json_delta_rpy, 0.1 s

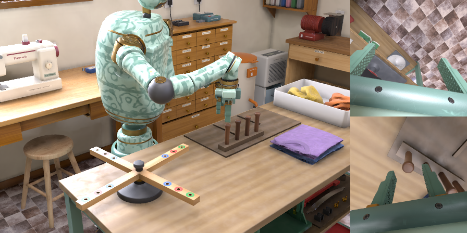R 493 -265 947, 1 -1 -100, -18 98 -1, 46. L 377 339 735, 0 0 -100, 0 100 0, 110. Base. Camera 665 -1674 1552, -24 89 -40, 97 26 0

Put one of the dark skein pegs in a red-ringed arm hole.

{"right": {"position": {"x": 1.5, "y": -0.7, "z": -4.5}}}
